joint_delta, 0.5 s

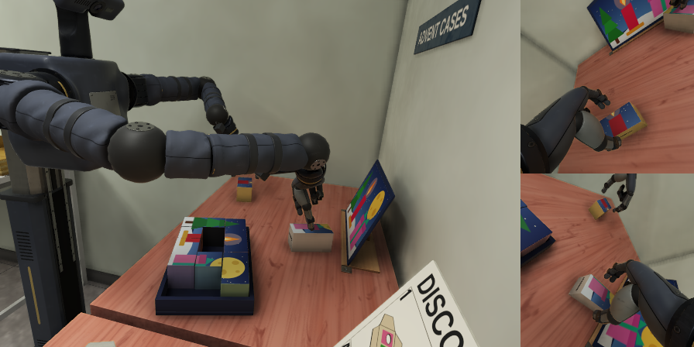R joints 80 24 -81 56 113 -65 -83, 670 -90 89, 27 5 -96, -19 98 0, 67, tips 15 6 124, 24 88 126, 7 88 125, -10 40 66, -21 39 60. L joints 95 60 -109 131 45 -73 88, 474 222 84, 0 0 -100, -99 -12 0, 67, tips 15 -6 125, 23 -87 125, 6 -88 125, -10 -40 66, -21 -39 60. Torso joints 696. Base. Camera 600 -798 418, -7 95 -31, 99 10 7

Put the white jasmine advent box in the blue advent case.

R497463507446495505474499t500499500i500500500m500500500r500500500l500500500 L500500500500500500500500t500500500i500501500m500501500l501500499 B500500500
